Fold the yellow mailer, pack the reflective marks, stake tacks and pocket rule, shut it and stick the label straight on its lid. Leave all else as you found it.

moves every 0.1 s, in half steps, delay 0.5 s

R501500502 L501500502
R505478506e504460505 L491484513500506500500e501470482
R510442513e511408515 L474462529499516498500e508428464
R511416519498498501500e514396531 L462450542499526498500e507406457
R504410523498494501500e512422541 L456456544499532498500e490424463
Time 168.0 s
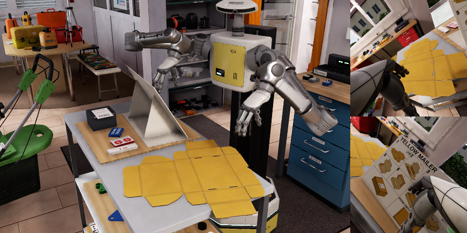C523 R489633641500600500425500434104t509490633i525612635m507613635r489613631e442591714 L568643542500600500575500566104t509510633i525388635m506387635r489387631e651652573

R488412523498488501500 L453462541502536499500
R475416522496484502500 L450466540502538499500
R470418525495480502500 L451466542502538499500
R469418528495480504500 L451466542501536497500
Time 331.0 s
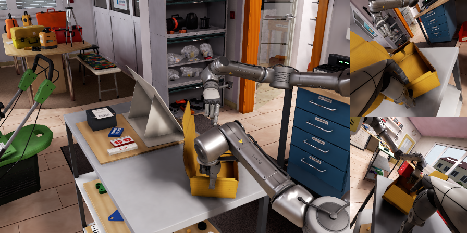C523 R538646560497594466490466406072t509490633i516611635m507547580r489543571e622617619 L527665481500600502496502400001t517464622i519441622m507451567r489454560e584636397

Ri506502500m499512535r499500526 Lt500490497
Ri507501500m499544550r498528554 Lt500489496
Ri506501500m501557542r498558554 Lt500489496
Rm501548520r499563533 Lt500489496
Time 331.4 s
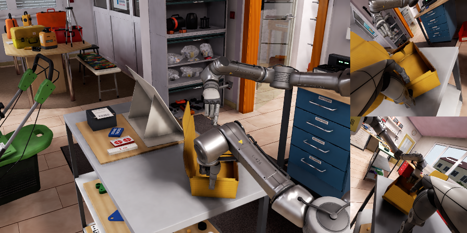C523 R537646560497594466490466406072t509490633i516611635m507547580r489543571e622617619 L526665481500600502496502400000t517463622i522441622m507451567r489454560e584636397

Rm501526503r501545507 Lt500489496
Rm500513499r501520498 Lt500489496
Rr501509499 Lt500489496
Lt500488496i502512493
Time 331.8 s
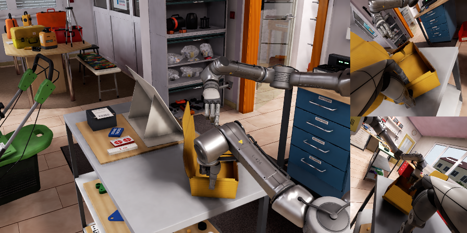C523 R538646560497594466490466406084t509490633i523612635m505570626r488553613e622617619 L526665481500600502496502400001t517464622i519441622m507451567r489454560e584636397

R504500498t500502501i500497501m500499501r500499500 Lt501483493i504516490
R504502498 Lt501480492i504518488
R504504500t501504500i500496500m500496500r500497500 Lt502478490i505520486
R504504500t500505502i500498501m500499500r500497500 Lt502475489i505522484
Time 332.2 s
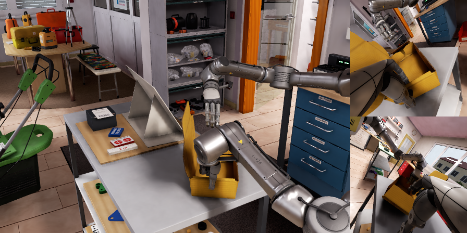C523 R538646560497594466490466406104t509490633i525613635m506610635r488610631e622617619 L526665481500600502496502400001t517464622i519441622m507451567r489454560e584636397

R504504500498502501500t500516503i499493502m500496500r500496500 Lt502476490i505521485
R504506498t500499500i500499500m500498500r500498500 Lt501482493i504517489m500499499r500499499
R504506498t500499499i500498499m500496500r500496500 Lt500488496i503512493m500499498r500499498
R504506500t500498498i500500499m500496500r500496500 Lt499490497i502510494m500500499r500499499
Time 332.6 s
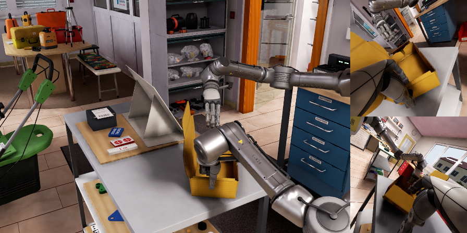C523 R538646560497594466490466406102t509492634i525610636m506611636r488611631e622617619 L526665481500600502496502400001t517463622i520441622m507452567r489454560e584636397

R506504499498500501500t501504499i500497499m500495500r500495500 Lt499491497
R506504499t500500499i500499499m500495500r500495500 Lt500487495i497512492m500500501r500500501
R504506498t500502500i500496500m500495500r500495500 Lt500488496i500512493m500500501
R504506498500502500500t501503500m500495500r500496500 Lt500489496i502511494
